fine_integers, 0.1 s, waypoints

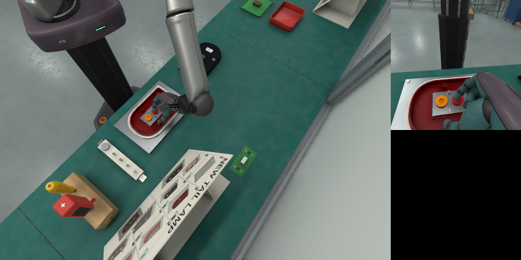R 393 135 59, -3 -53 -85, -100 4 1, 24, tips 15 19 124, 15 74 125, 6 43 74, -10 40 66, -22 39 60. Base. Camera 773 98 753, -34 18 -92, 47 88 0
39258,13486,5918,18587,-19313,5298,2445,1516,1936,12424,1533,7433,12537,638,4329,7416,-986,4009,6596,-2160,3871,5955,0,0,0

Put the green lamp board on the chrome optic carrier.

41877,16900,5798,15562,-22140,3839,2567,1494,1889,12425,1527,7456,12537,638,4328,7331,-995,4021,6568,-2098,3869,5958,24,24,0
